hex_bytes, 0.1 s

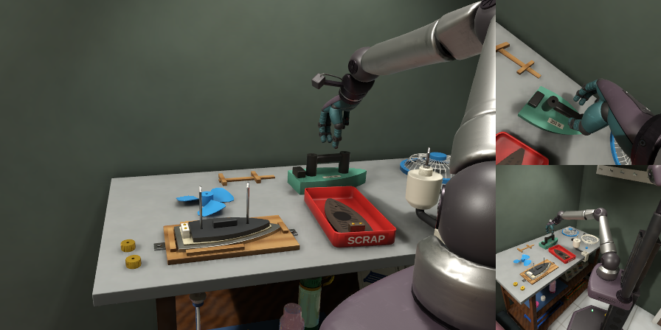R 222 297 1082, 0 100 1, -26 -1 97, 36, tips 15 21 125, 24 73 125, 6 72 125, -10 41 66, -21 40 59. Base. Camera 426, 0 32 95, 100 -1 0

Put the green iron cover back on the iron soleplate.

8008008008008008009FC800800800800800800800800800800800800800800800800800800
